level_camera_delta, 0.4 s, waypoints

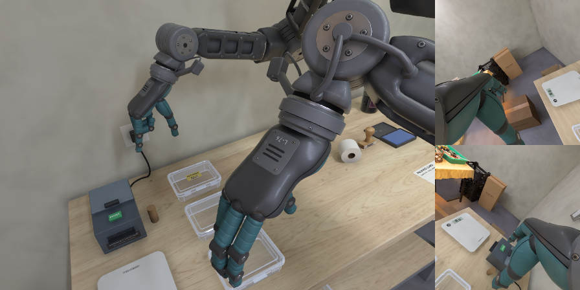R -178 349 550, 1 100 0, -83 1 -56, 54, tips 15 -1 125, 16 93 127, 6 44 74, -10 40 65. L 22 285 221, 0 100 0, 79 0 62, 96, tips 15 12 123, 21 -106 124, 4 -106 125, -13 -107 122. Base. Camera 1502, -5 57 82, 100 10 0

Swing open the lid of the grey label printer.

R422569501500508501495t499507499i499497500m500500500 L500500500 B500500500
